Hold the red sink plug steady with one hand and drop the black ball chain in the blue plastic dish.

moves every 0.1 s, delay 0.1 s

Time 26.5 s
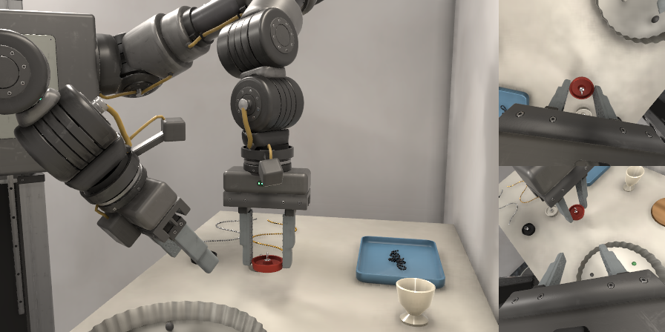C509 R485552404550574544566500425064e388494364 L507561423500600500402500520044e524455471

hold
L500499502
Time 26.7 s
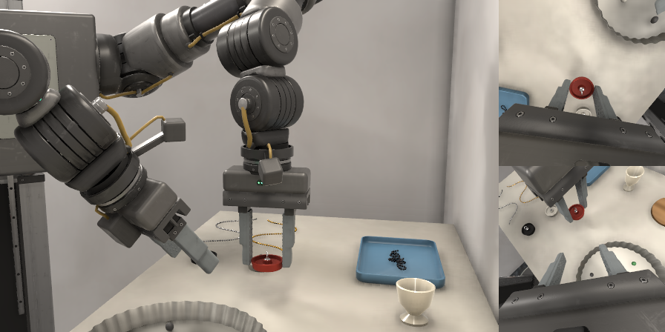C509 R485552404550574544566500425064e388494364 L507561423500600500402500520044e524455471

L504498507
L509497514
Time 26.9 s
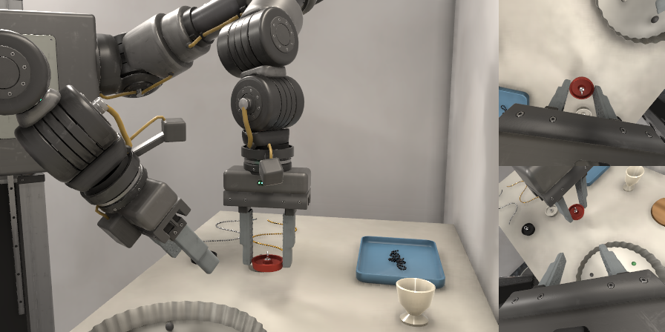C509 R485552404550574544566500425064e388494364 L507561424500600500402500521044e524455472

L515496524
L520495533
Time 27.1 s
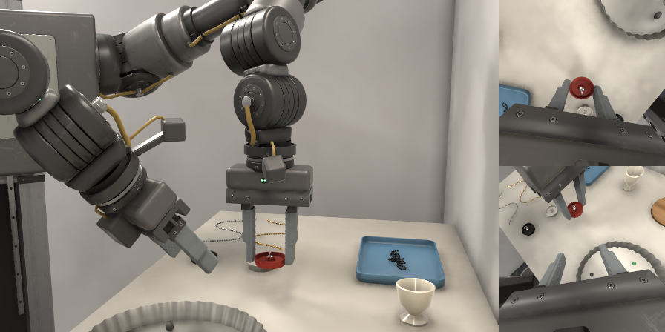C509 R485552404550574544566500425064e388494364 L510560427500600500402500521044e526455476

L524494539e515501545
L527494544e515503551
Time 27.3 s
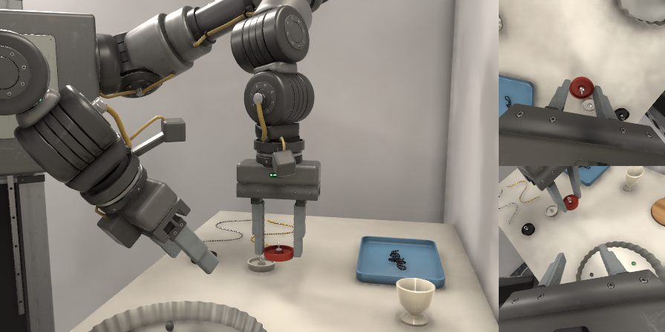C509 R485552404550574544566500425064e388494364 L514559434500600500402500521044e529454485

L528495545e513505553
L529496546
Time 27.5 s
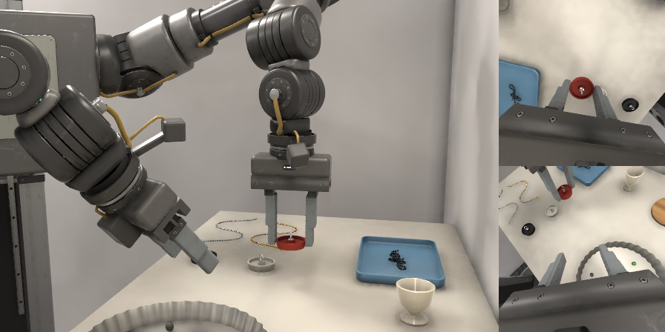C509 R485552404550574544566500425064e388494364 L519558443500600500402500521044e532455496

L528498546
L528498546500500499500
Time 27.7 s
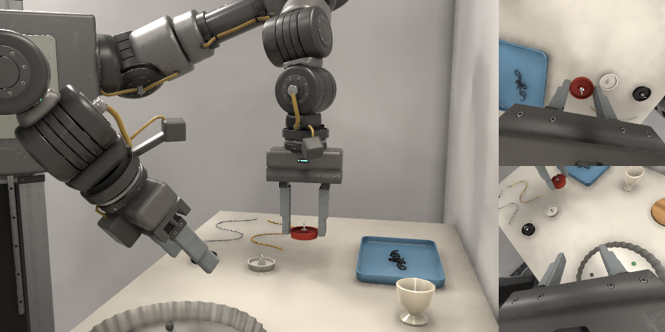C509 R485552404550574544566500425064e388494364 L524558449499600500402500520044e533456501

L528499546
L528500546
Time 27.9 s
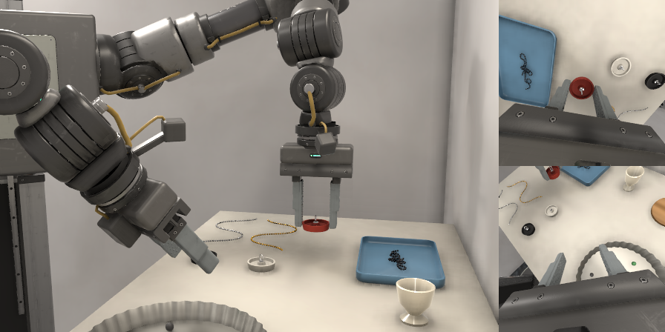C509 R485552404550574544566500425064e388494364 L529557458500600499402500521044e534458513

L529502545
L529504545e496518545
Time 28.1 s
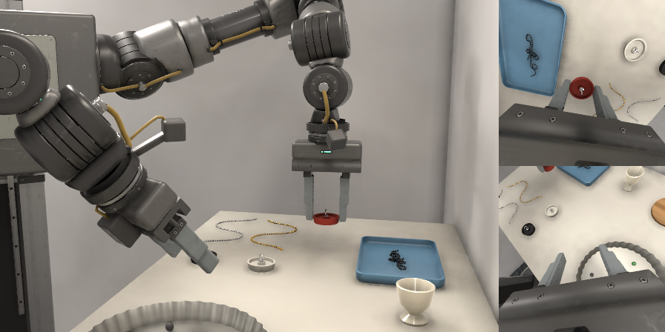C509 R485552404550574544566500425064e388494364 L536557470500600499402500521044e534464529

L528507545e493512538
L528509544e491506533
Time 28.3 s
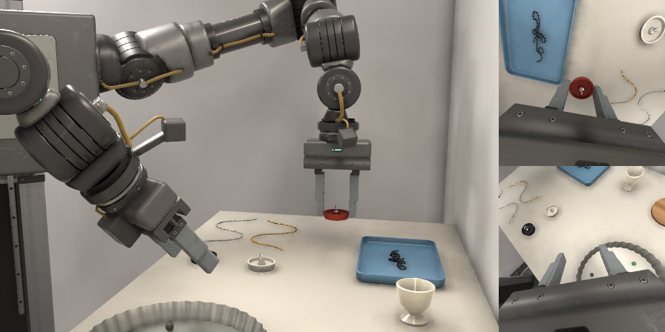C509 R485552404550574544566500425064e388494364 L540558477500600499402500521044e533466533

L525512540e492507526
L521515534e493503519
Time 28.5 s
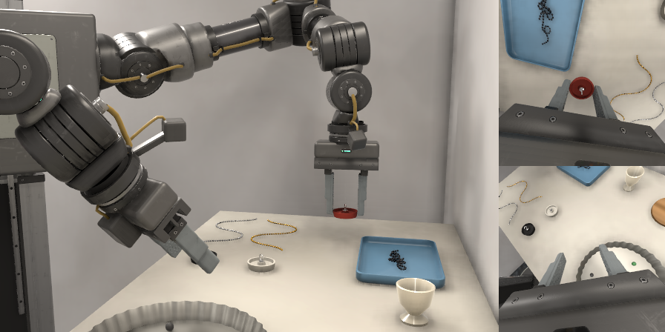C509 R485552404550574544566500425064e388494364 L547561487500600499402500521044e530469543

L515517525e496503511
L510517516
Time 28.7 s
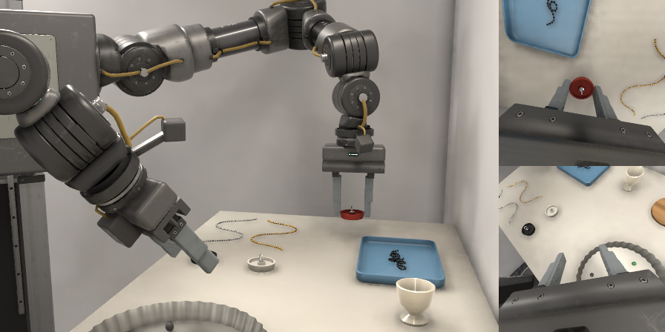C509 R485552404550574544566500425064e388494364 L549563492500600499402500521044e530469545

L505514507
L502512502
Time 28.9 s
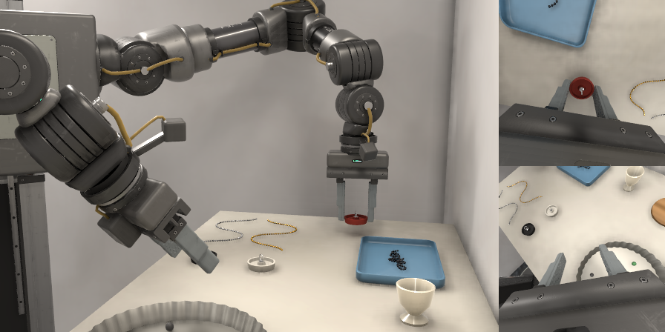C509 R485552404550574544566500425064e388494364 L552567496500600500402500521044e530471546

L500509500
L500507500500500500521
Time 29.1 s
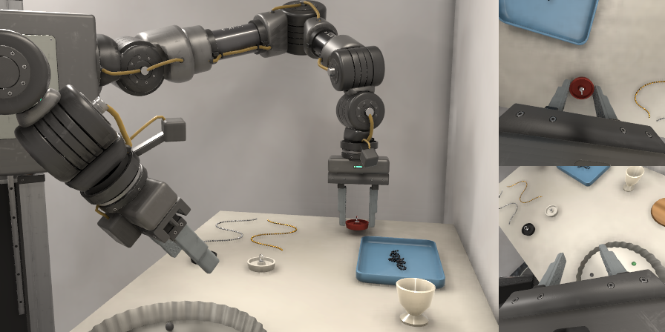C509 R485552404550574544566500425064e388494364 L552570497500600500402500521044e530473546

hold
hold
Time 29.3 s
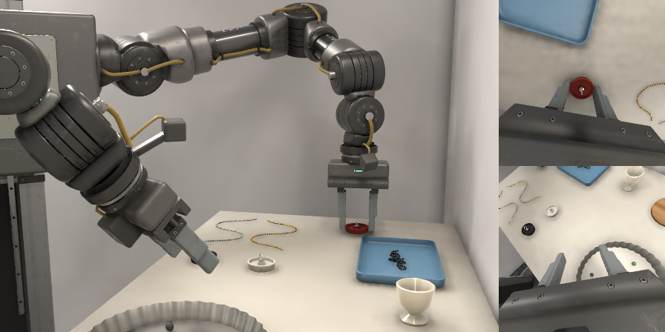C509 R485552404550574544566500425064e388494364 L552571497500600500402500521049e530473546

hold
L499498499
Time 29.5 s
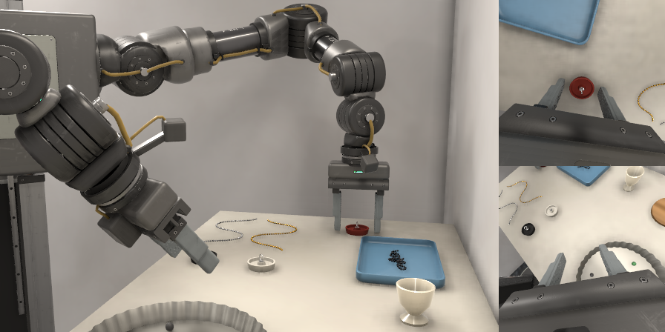C509 R485552404550574544566500425064e388494364 L552571497500600500402500521065e530473546

L499493499
L500485500
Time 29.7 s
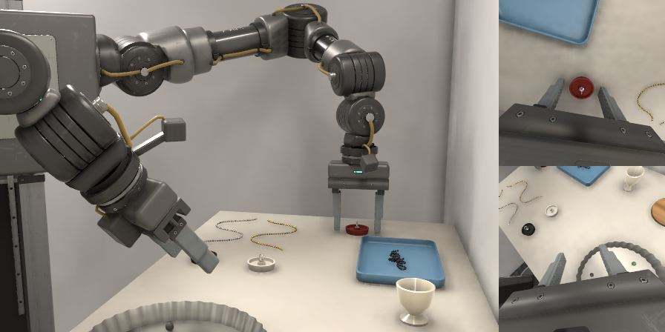C509 R485552404550574544566500425064e388494364 L552571496500600500402500521065e530473546

L500474500
L499466501
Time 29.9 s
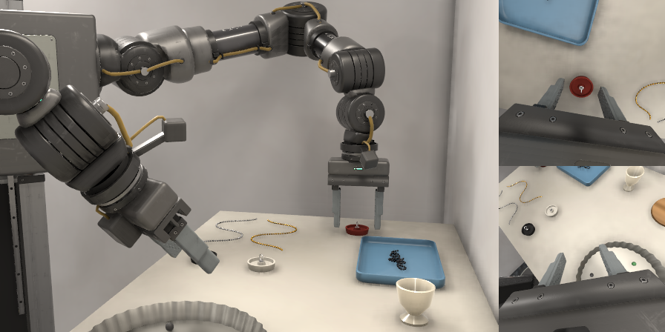C509 R485552404550574544566500425064e388494364 L552569496500600500402500521065e530471546

L499460500
L499458500
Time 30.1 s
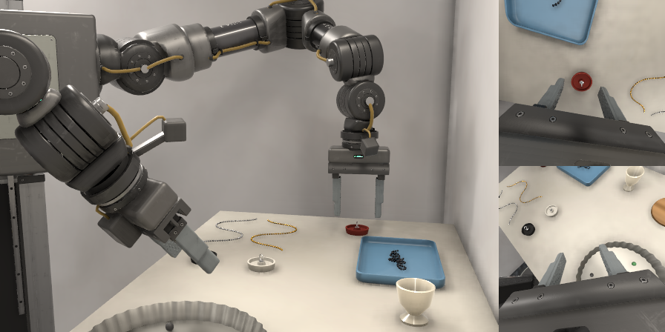C509 R485552404550574544566500425064e388494364 L552562496500600500402500521065e528467547

L500463500
L500472500
